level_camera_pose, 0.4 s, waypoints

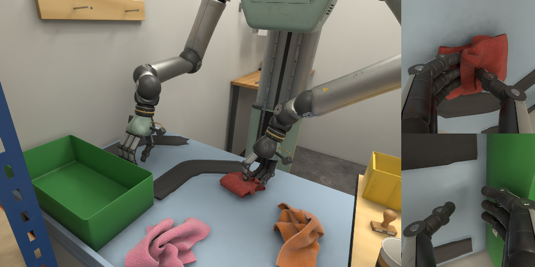R -184 432 674, -16 96 -23, -53 -28 -80, 40, tips 0 -29 145, 23 28 146, 0 28 146, -23 28 146. L 190 470 652, -35 92 -14, -86 -38 -34, 20, tips 0 20 145, 23 -18 147, 0 -18 146, -23 -18 146. Base. Camera 506, 2 44 90, 100 -5 0
R454608418484596477447472420040t500500500i500500500m500500500r500500500 L548618413465592486414462466020t500500500i500500500m500500500r500500500 B500500500

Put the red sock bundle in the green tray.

L555609415477597491410475464020t500501500i500500501m500500501r500500501
